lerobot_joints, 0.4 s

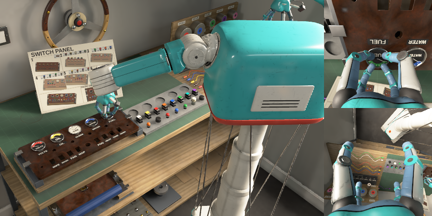R joints 79 47 -46 111 99 -112 -8, 384 -163 475, 0 0 -100, 0 100 0, 126, tips 0 -73 123, 72 0 123, 0 72 123, -72 0 123. L joints -10 71 -19 89 70 -63 -7, 264 586 87, 0 0 -100, -99 17 0, 27, tips 0 21 121, 19 0 121, 0 -19 121, -19 0 121. Torso joints 680. Base. Camera -996 509 1111, 78 -11 -62, -9 -99 6
{"right_j1.pos": 79.4, "right_j2.pos": 46.8, "right_j3.pos": -45.9, "right_j4.pos": 111.4, "right_j5.pos": 99.0, "right_j6.pos": -112.5, "right_j7.pos": -8.2, "right_grip.pos": 100, "right_thumb_x.pos": 0.0, "right_thumb_y.pos": -72.6, "right_thumb_z.pos": 123.2, "right_index_x.pos": 72.4, "right_index_y.pos": 0.0, "right_index_z.pos": 123.3, "right_middle_x.pos": 0.0, "right_middle_y.pos": 72.4, "right_middle_z.pos": 123.3, "right_ring_x.pos": -72.4, "right_ring_y.pos": 0.0, "right_ring_z.pos": 123.3, "left_j1.pos": -9.6, "left_j2.pos": 71.3, "left_j3.pos": -18.7, "left_j4.pos": 89.4, "left_j5.pos": 70.0, "left_j6.pos": -63.1, "left_j7.pos": -6.7, "left_grip.pos": 21, "left_thumb_x.pos": 0.0, "left_thumb_y.pos": 21.3, "left_thumb_z.pos": 120.8, "left_index_x.pos": 18.9, "left_index_y.pos": 0.0, "left_index_z.pos": 120.8, "left_middle_x.pos": 0.0, "left_middle_y.pos": -18.9, "left_middle_z.pos": 120.8, "left_ring_x.pos": -18.9, "left_ring_y.pos": 0.0, "left_ring_z.pos": 120.8, "t1.pos": 680.0, "forward.pos": 0.0, "left.pos": 0.0, "turn_left.pos": 0.0}

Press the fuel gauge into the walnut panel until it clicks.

{"right_j1.pos": 79.5, "right_j2.pos": 46.9, "right_j3.pos": -45.8, "right_j4.pos": 111.4, "right_j5.pos": 99.2, "right_j6.pos": -112.6, "right_j7.pos": -8.1, "right_grip.pos": 100, "right_thumb_x.pos": 0.0, "right_thumb_y.pos": -72.5, "right_thumb_z.pos": 123.2, "right_index_x.pos": 72.3, "right_index_y.pos": 0.0, "right_index_z.pos": 123.3, "right_middle_x.pos": 0.0, "right_middle_y.pos": 72.3, "right_middle_z.pos": 123.3, "right_ring_x.pos": -72.3, "right_ring_y.pos": 0.0, "right_ring_z.pos": 123.3, "left_j1.pos": -9.5, "left_j2.pos": 71.4, "left_j3.pos": -18.8, "left_j4.pos": 89.5, "left_j5.pos": 69.8, "left_j6.pos": -63.0, "left_j7.pos": -6.4, "left_grip.pos": 40, "left_thumb_x.pos": 0.0, "left_thumb_y.pos": 31.1, "left_thumb_z.pos": 126.0, "left_index_x.pos": 34.0, "left_index_y.pos": 0.0, "left_index_z.pos": 124.8, "left_middle_x.pos": 0.0, "left_middle_y.pos": -33.7, "left_middle_z.pos": 125.3, "left_ring_x.pos": -32.5, "left_ring_y.pos": 0.0, "left_ring_z.pos": 124.8, "t1.pos": 679.0, "forward.pos": 0.0, "left.pos": 0.0, "turn_left.pos": 0.0}
